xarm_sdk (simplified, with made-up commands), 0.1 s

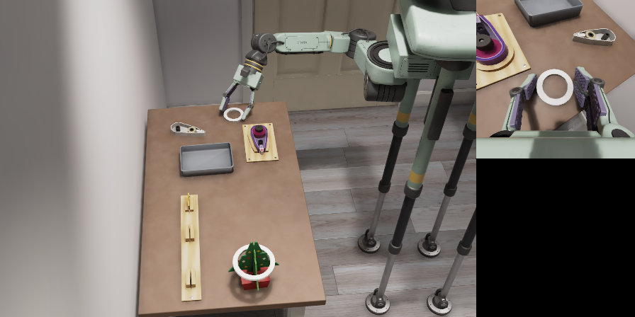R 681 -79 823, 37 65 -66, 92 -38 14, 66. Base. Camera 565 1381 2108, 5 -69 -72, -100 -6 -2
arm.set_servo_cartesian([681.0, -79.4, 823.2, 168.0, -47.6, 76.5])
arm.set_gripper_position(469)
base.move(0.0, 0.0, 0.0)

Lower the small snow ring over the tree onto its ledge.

arm.set_servo_cartesian([680.9, -78.8, 829.7, 168.0, -47.5, 76.5])
arm.set_gripper_position(444)
